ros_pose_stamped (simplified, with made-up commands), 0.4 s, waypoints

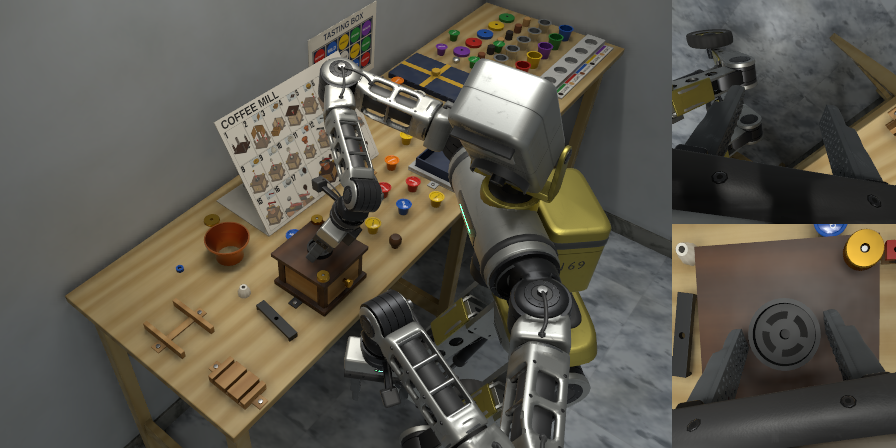R 362 -151 116, 37 -27 -89, -58 -82 0, 64. L 301 260 183, 0 0 -100, 97 -26 0, 63. Base. Camera 430 829 1140, -7 -71 -70, -99 10 0
right_pose: {position: {x: 0.3624, y: -0.1508, z: 0.1160}, orientation: {x: 0.926, y: -0.295, z: 0.224, w: 0.072}}
right_gripper: {position: 0.0635}
left_pose: {position: {x: 0.3013, y: 0.2600, z: 0.1834}, orientation: {x: 0.794, y: 0.608, z: 0.000, w: 0.001}}
left_gripper: {position: 0.0633}
base: {forward: 0.0000, left: 0.0000, turn_left: 0.000}

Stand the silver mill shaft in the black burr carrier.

right_pose: {position: {x: 0.3605, y: -0.1596, z: 0.1381}, orientation: {x: 0.927, y: -0.296, z: 0.218, w: 0.068}}
left_pose: {position: {x: 0.3013, y: 0.2600, z: 0.1834}, orientation: {x: 0.794, y: 0.608, z: 0.000, w: 0.002}}
base: {forward: -0.0001, left: 0.0000, turn_left: 0.000}
